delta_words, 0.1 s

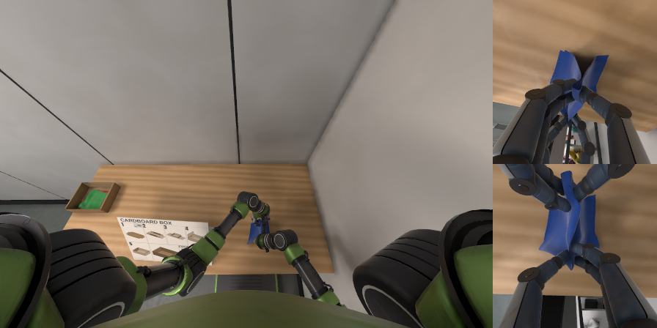R 87 924 158, 1 97 23, 99 -5 16, 0, tips 0 -13 146, 12 3 148, -12 4 147. L 72 925 241, -2 97 -23, 99 5 16, 0, tips 0 12 146, 12 -4 146, -12 -3 148. Base. Camera 1020, 0 83 56, 100 0 0

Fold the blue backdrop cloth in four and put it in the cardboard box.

R left 2 up 41 away 7 cw 1 tipleft 1t500510496i500490495m500492496 L up 41 away 8 tipnear 1 cw 1 tipright 1t500488495i500508497m500512494 B500500500
